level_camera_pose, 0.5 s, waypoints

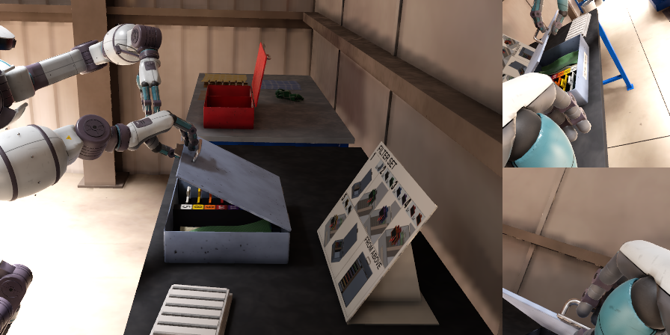R -164 448 1391, 56 68 48, 69 -70 19, 16, tips 21 40 153, 30 76 154, 6 76 154. L -327 464 1830, -1 100 0, -36 0 93, 69, tips 21 -13 153, 30 -103 154, 6 -103 154. Base. Camera 1535, 1 34 94, 100 -3 0
R459612598556568548569430519016t500500500i500500500m500500500 L418616708499600500464500593069t500500500i500500500m500500500 B500500500

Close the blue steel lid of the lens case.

R454623598559565548562425523012t501505498 L418616708500600500465500594070 B501500500
